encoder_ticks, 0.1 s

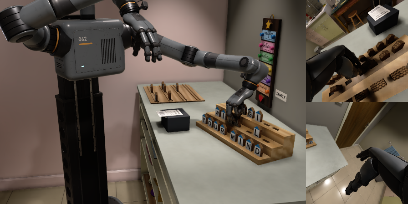R joints 91 55 -52 105 -108 97 -114, 504 -20 1240, 0 0 -100, 100 0 0, 96, tips 17 -13 122, 29 106 123, 6 107 125, -18 107 121. L joints 31 60 -21 73 91 -100 -96, 523 449 922, 0 17 -99, 24 96 17, 7, tips 17 -36 123, 25 -59 124, 6 -59 124, -14 -43 56. Torso joints 713. Base. Camera 1325 -602 1400, -76 57 -30, 60 80 -1
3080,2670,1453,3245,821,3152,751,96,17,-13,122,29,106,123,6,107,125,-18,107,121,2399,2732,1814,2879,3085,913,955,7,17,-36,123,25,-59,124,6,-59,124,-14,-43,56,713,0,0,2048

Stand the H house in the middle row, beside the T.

3080,2672,1454,3246,821,3152,751,96,17,-13,122,29,106,124,6,107,125,-18,107,121,2393,2726,1839,2838,3120,909,907,0,20,-60,114,24,-46,119,6,-47,118,-13,-43,56,713,0,0,2048
